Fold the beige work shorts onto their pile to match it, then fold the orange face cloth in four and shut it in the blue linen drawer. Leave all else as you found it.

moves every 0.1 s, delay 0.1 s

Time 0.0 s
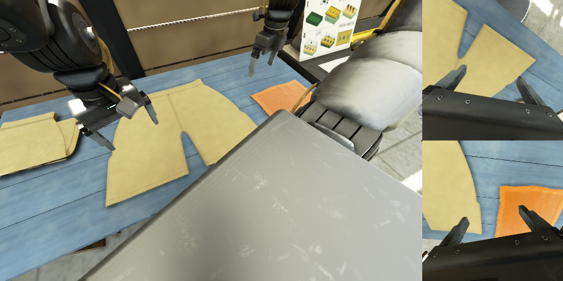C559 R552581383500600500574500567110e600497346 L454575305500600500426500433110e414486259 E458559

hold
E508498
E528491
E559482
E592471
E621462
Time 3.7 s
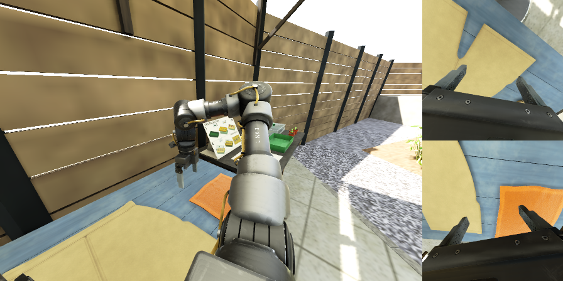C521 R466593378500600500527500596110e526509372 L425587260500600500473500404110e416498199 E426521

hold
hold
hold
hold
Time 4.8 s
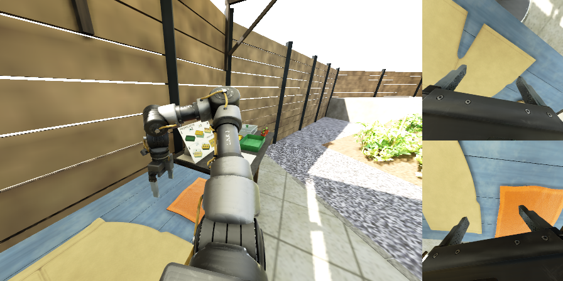C520 R461593377500600500524500597110e522510373 L424588257500600500476500403110e417498196 E424520

E600503
E622504
E641505
E658505
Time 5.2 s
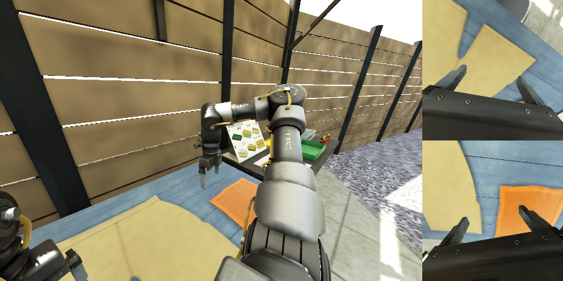C521 R525593381500600500562500579110e579509353 L443587287500600500438500421110e412498234 E448521

E672505
E681505
E687506
E689506
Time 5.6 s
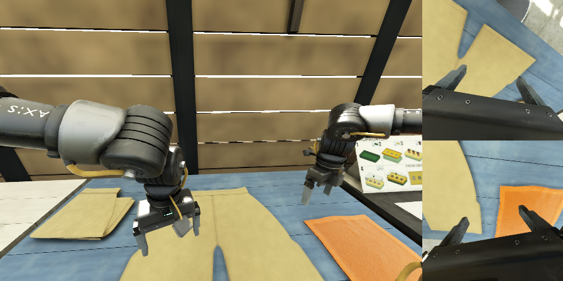C522 R620592329500600500598500519110e642509273 L496587312500600500402500481110e438497294 E489522

E689506
E684505
E675505
E663505
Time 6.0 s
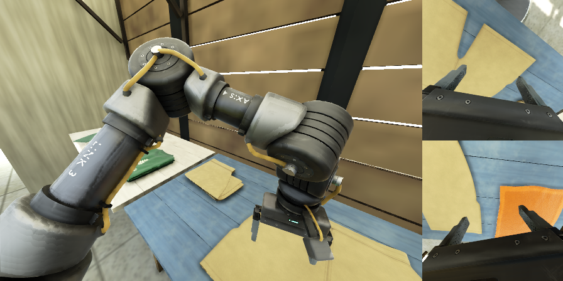C523 R657592217500600500583500444110e633508162 L558586293500600500417500556110e503497321 E534523

E646505
E627504
E606503
E584502
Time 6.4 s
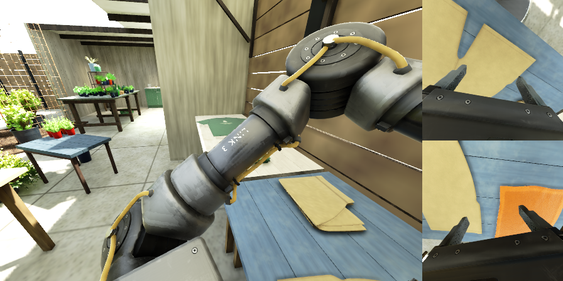C524 R622591131500600500535500406110e571508100 L585586250500600500465500594110e556496304 E569525

E559502
hold
hold
hold
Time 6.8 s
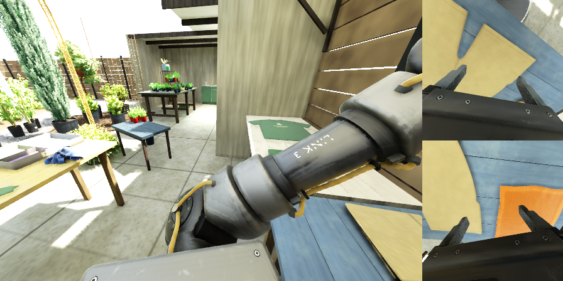C525 R594591105500600500511500401110e537508087 L588586230500600500489500599110e573496289 E583525

hold
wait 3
E498500
E483504
E457510
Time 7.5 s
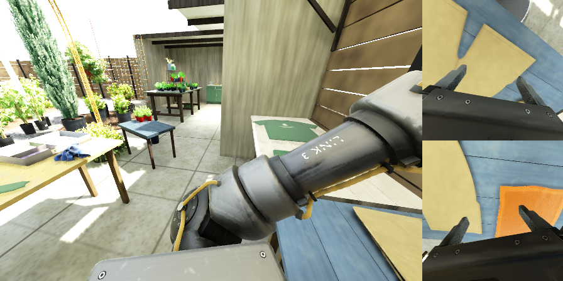C525 R594591104500600500510500401110e536508087 L588586229500600500490500599110e574496289 E584525

E423518
E390526
E365532
E348536
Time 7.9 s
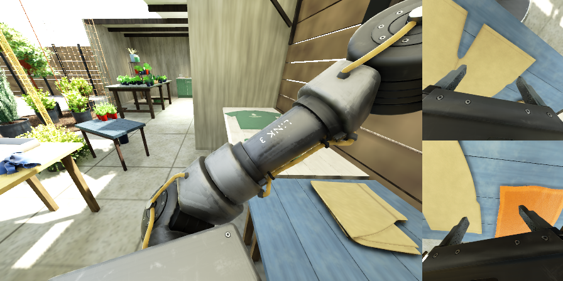C529 R628590139500600500541500409110e579506105 L583584256500600500459500591110e552495308 E565529

E345537
E352535
E371530
E398524
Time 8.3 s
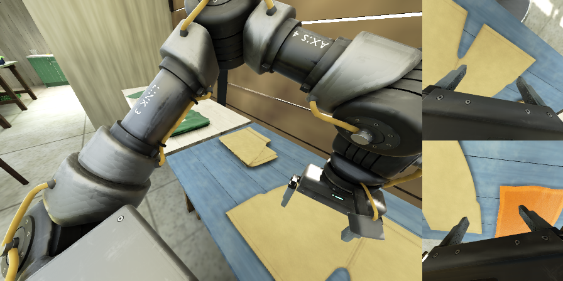C538 R657587233500600500587500451110e638503175 L552581300500600500413500549110e496492323 E529538

E434516
hold
hold
hold
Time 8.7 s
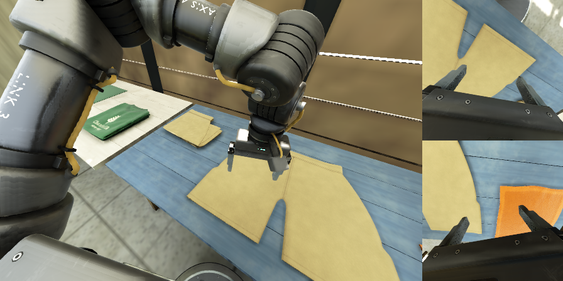C542 R651585277500600500598500478110e648502217 L530580312500600500402500522110e470491318 E513542

hold
hold
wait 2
B500500497
B500500489
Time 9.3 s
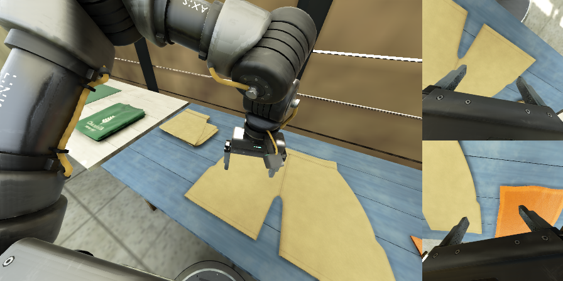C542 R650585279500600500598500479110e649502218 L530580312500600500402500521110e469490317 E512542

B500500477
R501500499 B500500465
R501500498 B500500455
L501500499 B500500447
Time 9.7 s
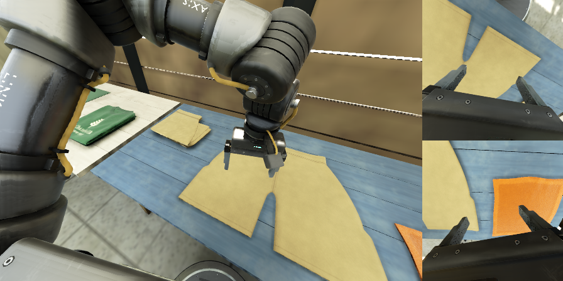C542 R650585278500600500598500479110e649502218 L530580312500600500402500521110e469490317 E512542

R500500499 B500500439
R500500499 B500500431
B500500424
L501499499 B500500421
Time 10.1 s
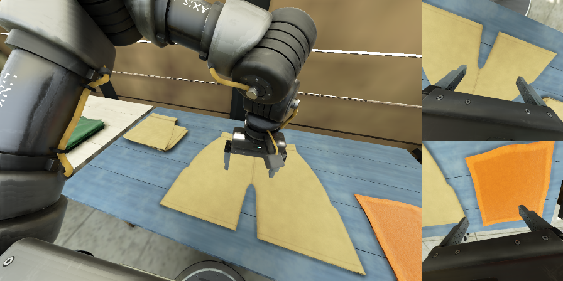C542 R651585278500600500598500479110e649502222 L530580312500600500402500521110e467491316 E512542

R500499499 B500500418
B500500416
B500500417
B500500418
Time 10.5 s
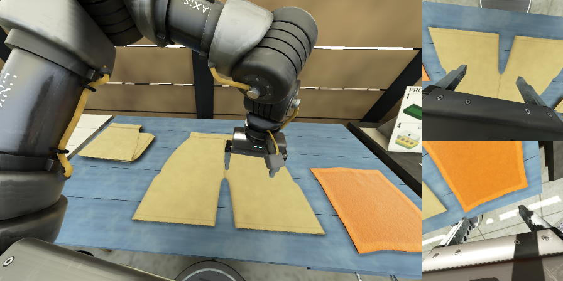C542 R650585278500600500598500479110e649502218 L530580312500600500402500521110e469490317 E512542

B500500422
B500500425
B500500432
B500500440
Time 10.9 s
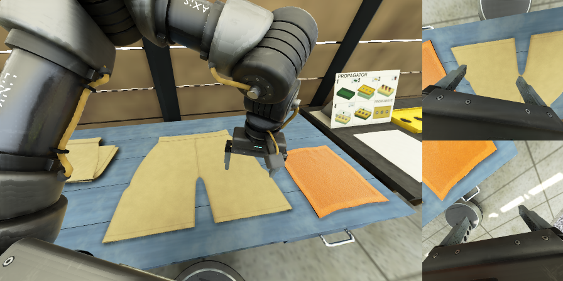C542 R650585278500600500598500479110e648502218 L530580312500600500402500521110e469490317 E512542

R499500501 B500500448
B500500458
B500500467
R499499501 L499500500 B500500478
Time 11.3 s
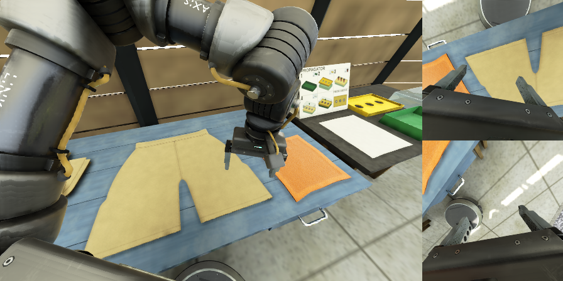C542 R650585278500600500598500479110e649502218 L530580312500600500402500521110e469490317 E512542

B500500489
R499499502 L498500501 B497500497
R499500501 B490500501
B479500501
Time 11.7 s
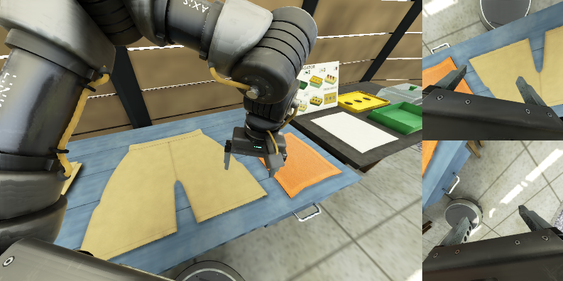C542 R650585279500600500598500479110e649502218 L530580312500600500402500521110e469490317 E512542

B469500501
B460500501
B452500501
R499499499 B445500501
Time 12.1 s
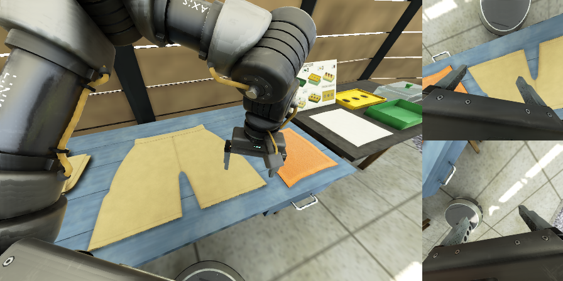C542 R650585279500600500598500479110e649502218 L530580312500600500402500521110e469490317 E512542

B439500501
B434500501
B430500501
B428500501
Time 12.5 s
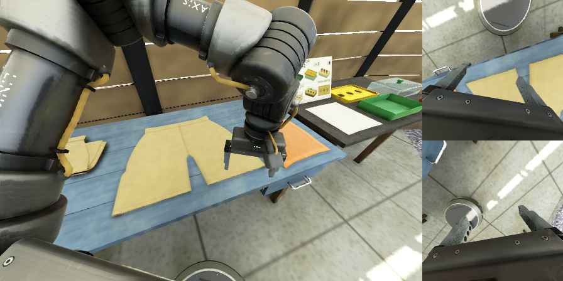C542 R650585279500600500598500479110e649502218 L530580312500600500402500521110e469490317 E512542

B427500500
B429500500
B430500501
B433500501
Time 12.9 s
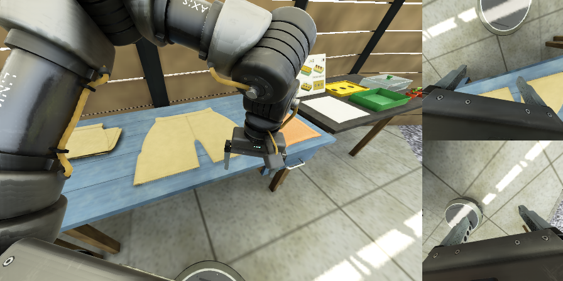C542 R650585279500600500598500479110e649502218 L530580312500600500402500521110e469490317 E512542

B439500501
B446500501
B452500501
B461500500
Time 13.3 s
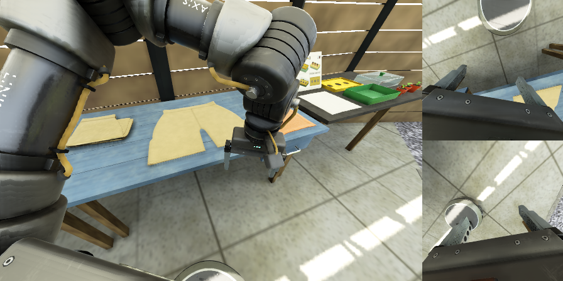C542 R650585279500600500598500479110e649502219 L530580312500600500402500521110e469490318 E512542

B470500500
B480500500
B490500500
hold
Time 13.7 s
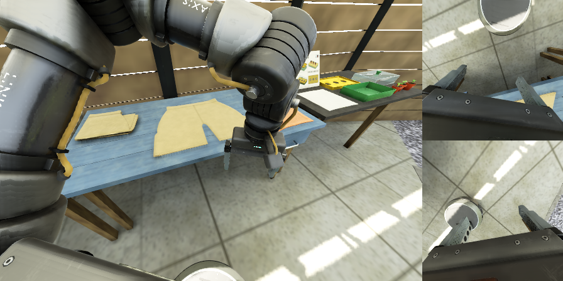C542 R650585279500600500598500479110e649502219 L530580312500600500402500521110e469491318 E512542

hold
hold
hold
hold
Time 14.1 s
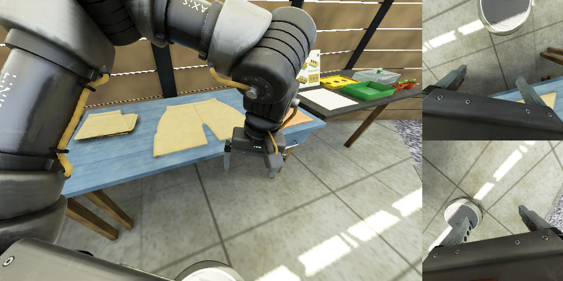C542 R650585279500600500598500479110e649502218 L530580312500600500402500521110e469490317 E512542

hold
hold
hold
L500500500500499500500
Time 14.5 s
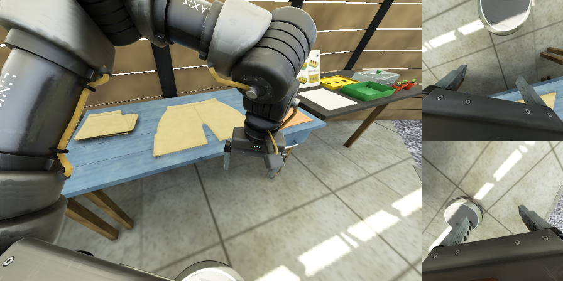C542 R650585279500600500598500479110e649502218 L530580312500600500402500521110e469490317 E512542

L500500501500497500500
L500501504501494500500
L499502508501489499500
L499502511501485499500
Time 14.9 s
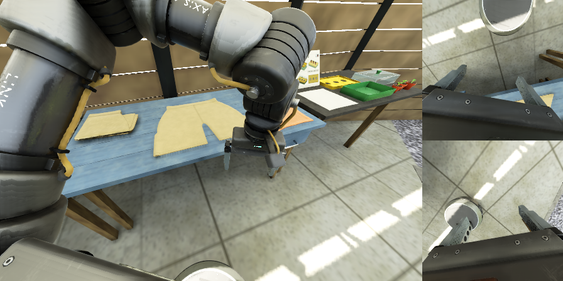C542 R650585279500600500598500479110e649502218 L530580314500600501401500513110e469491318 E512542

L499502513502481499500e497501502
L499503515503476498500e497501502
L498503518503473497500e496502504
L497504521502469497500e495504505
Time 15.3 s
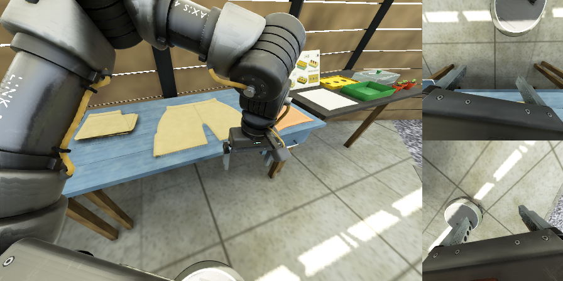C542 R650585279500600500598500479110e649502218 L530581319502600504401503485110e468492319 E512542

L496505524503466497500e496505506
L496506525503463496500e496506506
L495506526503460496500e495505506
L493506528503457495500e495507507
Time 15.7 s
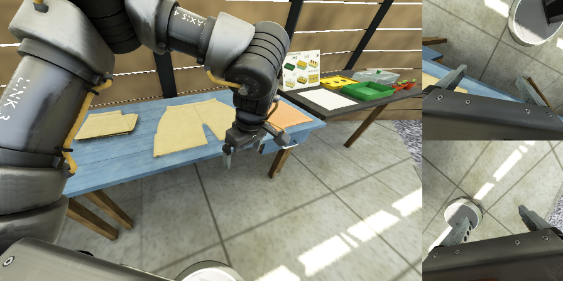C542 R650585279500600500598500479110e649502218 L528584330504599509425509434110e466494322 E512542

L492506530504456494500e494506507
L490507531504455494500e494507507
L489508531504454493500e494507507
L487508532505453493500e494507507
